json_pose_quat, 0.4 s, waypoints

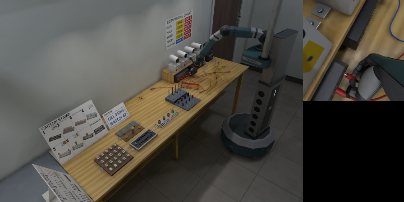R 584 386 17, 23 72 -66, 9 -69 -72, 0, tips 17 34 106, 19 54 109, 7 45 62. Base. Camera -896 1890 1243, 67 -45 -59, -60 -80 -6
{"arm": {"position": [0.584, 0.386, 0.017], "rotation": [0.397, -0.910, 0.005, -0.122], "gripper": 0.000, "thumb": [0.017, 0.034, 0.106], "index": [0.019, 0.054, 0.109], "middle": [0.007, 0.045, 0.062]}, "base": [0.000, 0.000, 0.000]}

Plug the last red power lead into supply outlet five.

{"arm": {"position": [0.585, 0.384, 0.023], "rotation": [0.397, -0.910, 0.005, -0.123], "thumb": [0.020, 0.043, 0.102], "index": [0.021, 0.042, 0.100], "middle": [0.007, 0.045, 0.063]}}
